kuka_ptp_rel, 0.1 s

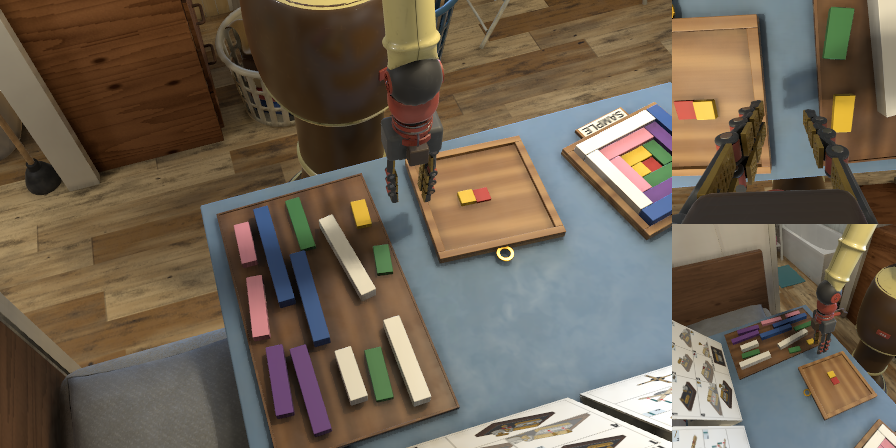R joints 24 23 33 105 2 19 1, 469 -189 91, 0 1 -100, -45 -89 -1, 44. Torso joints 398. Camera 966 -683 1046, -46 30 -84, 62 78 -6

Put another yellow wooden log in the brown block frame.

PTP_REL {A1 2.46, A2 0.41, A3 0.26, A4 -0.22, A5 0.00, A6 -0.44, A7 -2.46}
